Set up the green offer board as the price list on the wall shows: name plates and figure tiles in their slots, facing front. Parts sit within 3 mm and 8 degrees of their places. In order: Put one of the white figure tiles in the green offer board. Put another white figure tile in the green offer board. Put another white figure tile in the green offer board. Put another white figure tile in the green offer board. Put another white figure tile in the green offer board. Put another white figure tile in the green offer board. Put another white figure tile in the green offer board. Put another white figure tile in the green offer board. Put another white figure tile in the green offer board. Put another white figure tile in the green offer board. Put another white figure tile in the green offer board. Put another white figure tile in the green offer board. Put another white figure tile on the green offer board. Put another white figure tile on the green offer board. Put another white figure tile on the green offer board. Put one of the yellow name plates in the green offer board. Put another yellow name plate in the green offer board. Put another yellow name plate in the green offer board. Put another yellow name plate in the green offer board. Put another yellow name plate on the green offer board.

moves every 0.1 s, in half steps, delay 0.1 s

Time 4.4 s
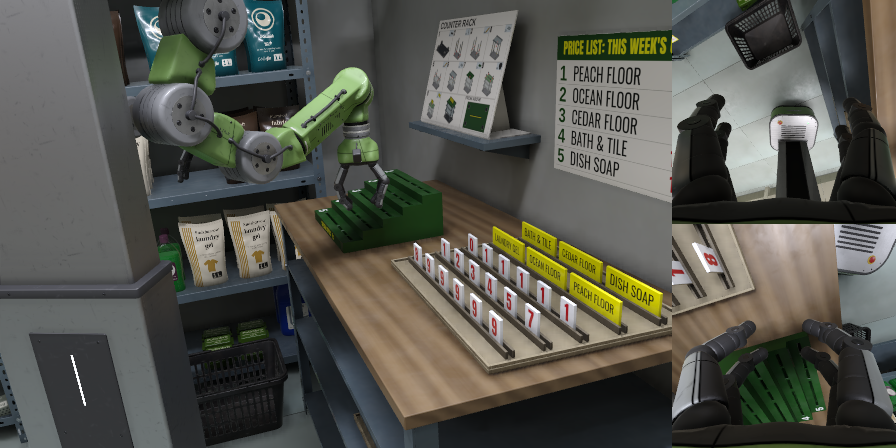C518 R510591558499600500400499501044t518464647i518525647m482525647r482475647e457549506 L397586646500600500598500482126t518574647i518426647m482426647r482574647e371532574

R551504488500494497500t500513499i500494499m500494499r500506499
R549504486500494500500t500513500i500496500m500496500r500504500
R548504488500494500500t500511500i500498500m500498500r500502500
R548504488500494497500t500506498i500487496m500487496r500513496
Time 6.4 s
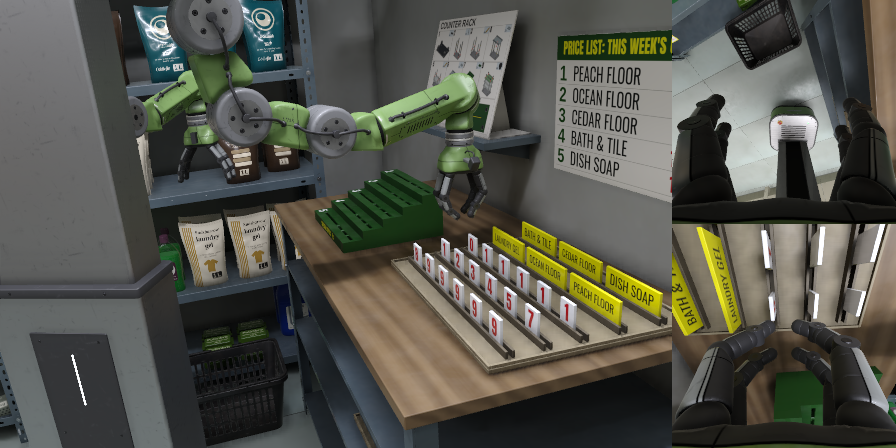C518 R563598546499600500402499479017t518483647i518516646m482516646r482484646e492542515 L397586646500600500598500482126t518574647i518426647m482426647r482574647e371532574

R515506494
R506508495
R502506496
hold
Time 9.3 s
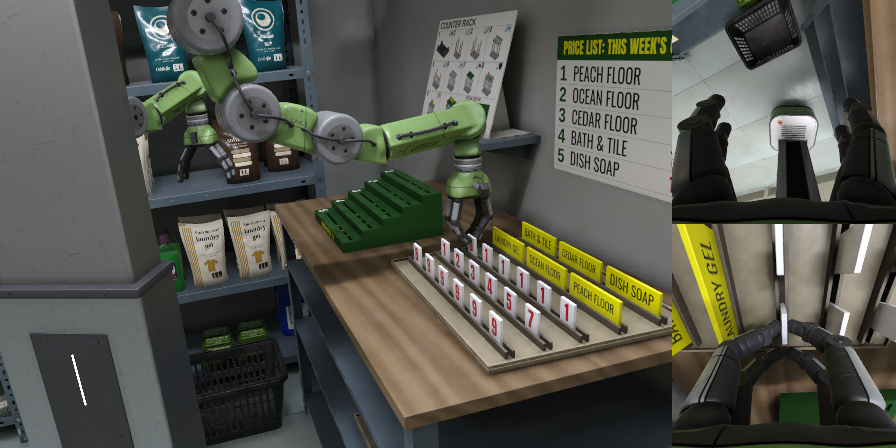C518 R565612546500600500403500477004t518491647i518510647m482507647r482493647e494545515 L397586646500600500598500482126t518574647i518426647m482426647r482574647e371532574

Rt500510496i500488495m500491495r500509495
R497496500t500512494i500483493m500486492r500514492
R497488500m500487493r500513493
R497478500t500511495
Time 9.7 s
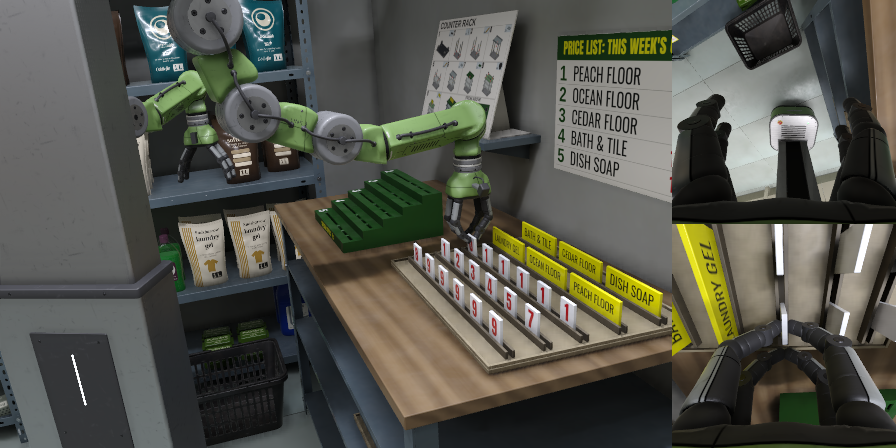C518 R565611546500600500403500477001t518492646i518509646m482506646r482495646e494545515 L397586646500600500598500482126t518574647i518426647m482426647r482574647e371532574

R498464497
R498458497
R499470498
R497488500
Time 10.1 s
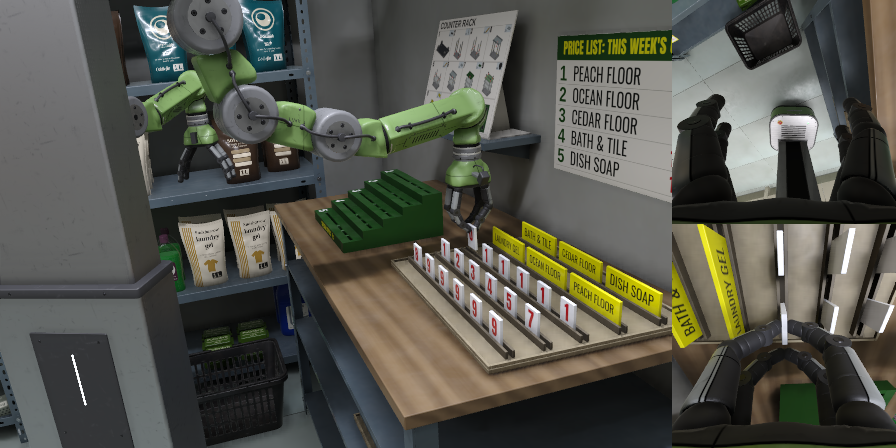C518 R565604546500600500403500477001t518492647i518509646m482506645r482495646e494543515 L397586646500600500598500482126t518574647i518426647m482426647r482574647e371532574

hold
hold
R479496508
R458492521498500501500
R438490533
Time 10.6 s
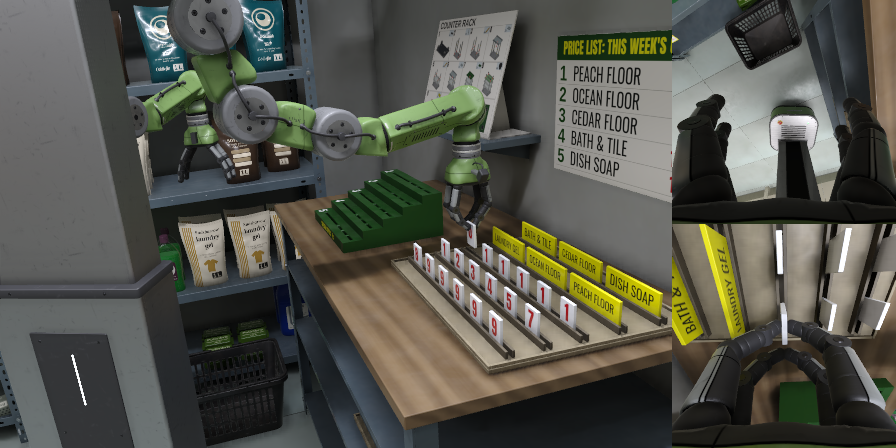C518 R562604547499600500403499477001t518492647i518509647m482506645r482495646e491544516 L397586646500600500598500482126t518574647i518426647m482426647r482574647e371532574

R425488542500498503500
R415488547
R412486549
R410488550
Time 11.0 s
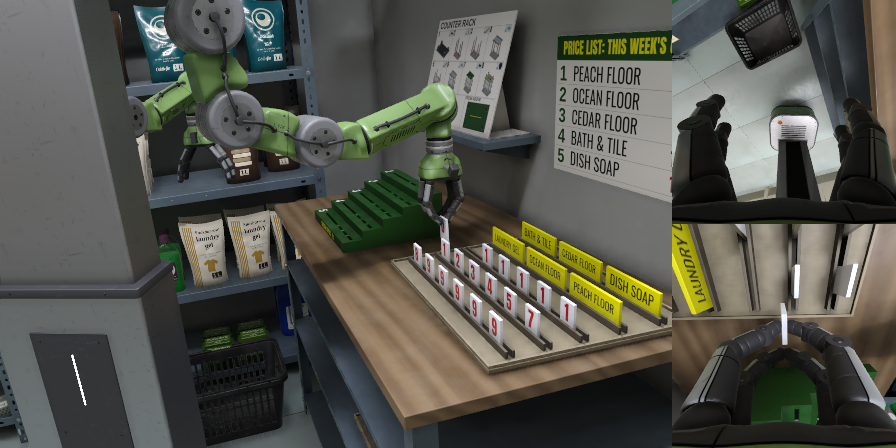C518 R546602556499600499403499476001t518492647i518509647m482506645r482495646e480548517 L397586646500600500598500482126t518574647i518426647m482426647r482574647e371532574

R412488549500498503500
R412486549
R410486550
R410488550500500503500
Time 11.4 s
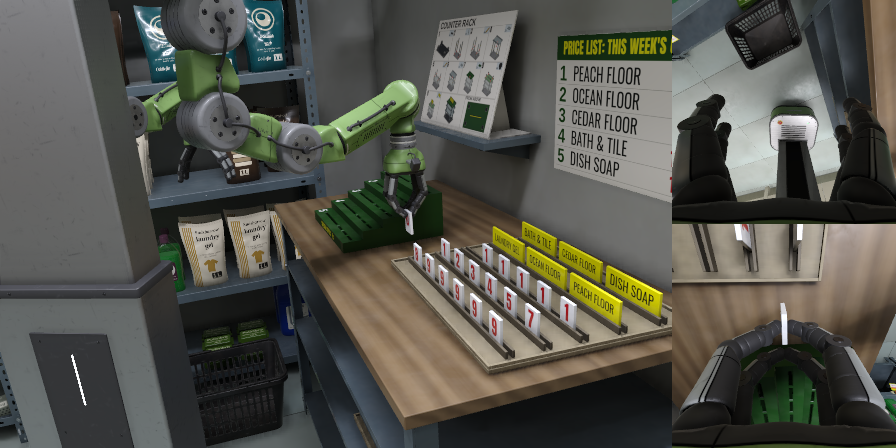C518 R528599567498600499403498476001t518492647i518509647m482506645r482495646e470549518 L397586646500600500598500482126t518574647i518426647m482426647r482574647e371532574

R410488550501498504500
R414486548
R414490548500498503500
R420498546
